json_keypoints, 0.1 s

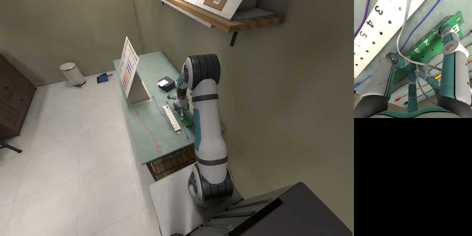R 600 -165 38, 2 -6 -100, -12 -99 5, 2, tips 0 -10 132, 89 -29 145, 5 11 134, -4 4 130, -89 -29 145. Base. Head -25 51. Camera 11 154 780, 57 -27 -78, -42 -91 0
{"arm": {"points": [597.7, -157.8, 158.0, 601.3, -153.6, 37.6, 598.5, -175.5, 38.8], "thumb": [0.0, -9.5, 132.0], "index": [89.1, -29.2, 145.4], "middle": [4.6, 11.1, 133.9], "ring": [-4.5, 3.5, 129.6], "little": [-88.9, -28.8, 144.8]}, "base": [0.0, 0.0, 0.000], "head": [-0.438, 0.893]}

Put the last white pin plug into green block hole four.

{"arm": {"points": [597.3, -158.1, 155.8, 600.4, -155.0, 35.5, 598.0, -174.8, 36.5], "thumb": [0.0, -0.7, 125.1], "index": [89.3, -29.2, 145.1], "middle": [0.1, -0.1, 125.9], "ring": [-0.4, 0.6, 126.7], "little": [-89.3, -28.8, 144.8]}}
